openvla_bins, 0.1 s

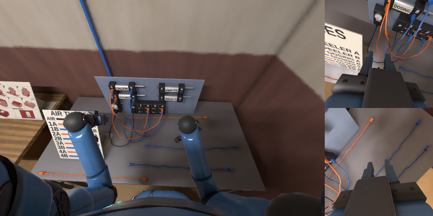R 176 120 716, 33 24 91, 76 51 -41, 32. L -326 65 685, -5 6 100, 100 -7 5, 32. Base. Camera 1638, 1 -62 -78

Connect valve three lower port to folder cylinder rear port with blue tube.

128 128 128 128 128 128 88 128 128 128 128 128 128 87 128 114 128
